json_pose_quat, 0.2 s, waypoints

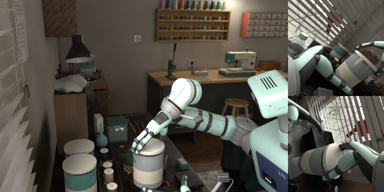R 592 -60 161, 19 -25 -95, 88 47 6, 81, tips 13 -10 103, 18 95 101, 4 94 104. L 576 35 100, 22 -98 0, -98 -22 1, 81, tips 13 27 93, 18 -106 93, 3 -106 95. Camera 789 619 539, -24 -92 -29, -97 25 2
{"right": {"position": [0.592, -0.060, 0.161], "rotation": [0.150, 0.513, 0.843, -0.058], "gripper": 0.081, "thumb": [0.013, -0.010, 0.103], "index": [0.018, 0.095, 0.101], "middle": [0.004, 0.094, 0.104]}, "left": {"position": [0.576, 0.035, 0.100], "rotation": [0.443, 0.554, -0.439, 0.552], "gripper": 0.081, "thumb": [0.013, 0.027, 0.093], "index": [0.018, -0.106, 0.093], "middle": [0.003, -0.106, 0.095]}}

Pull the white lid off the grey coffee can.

{"right": {"position": [0.589, -0.049, 0.159], "rotation": [0.150, 0.507, 0.847, -0.058], "gripper": 0.077, "thumb": [0.012, 0.005, 0.105], "index": [0.017, 0.081, 0.105], "middle": [0.005, 0.082, 0.106]}, "left": {"rotation": [0.443, 0.554, -0.440, 0.551], "thumb": [0.013, 0.027, 0.092]}}
